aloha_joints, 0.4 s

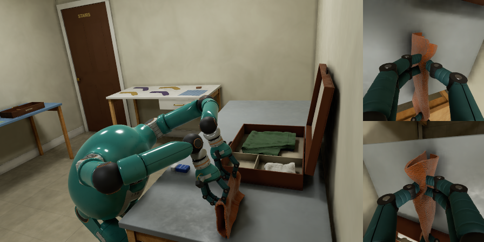R joints 135 65 -84 99 -90 81 59, 608 -132 922, 36 3 -93, -93 -8 -36, 0, tips 0 -10 144, 12 6 144, -12 5 145. L joints 142 52 -90 95 -88 82 77, 591 53 922, 37 3 -93, 93 6 37, 0, tips 0 9 146, 12 -9 146, -12 -9 145. Torso joints 312. Base. Camera 916 -888 1506, -47 82 -31, 88 46 -10
[2.471, 0.912, -1.563, 1.666, -1.538, 1.423, 1.352, 0.00, 0.000, 0.009, 0.146, 0.012, -0.009, 0.146, -0.012, -0.009, 0.145, 2.350, 1.130, -1.458, 1.721, -1.564, 1.411, 1.036, 0.00, 0.000, -0.010, 0.144, 0.012, 0.006, 0.144, -0.012, 0.005, 0.145, 0.312, 0.000, 0.000, 0.000]

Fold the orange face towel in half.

[2.456, 0.948, -1.573, 1.811, -1.582, 1.404, 1.463, 0.00, 0.000, -0.024, 0.123, 0.012, 0.017, 0.132, -0.012, 0.015, 0.132, 2.325, 1.169, -1.462, 1.863, -1.609, 1.387, 1.143, 0.00, 0.000, 0.020, 0.125, 0.012, -0.015, 0.133, -0.012, -0.018, 0.132, 0.312, 0.000, 0.000, 0.000]
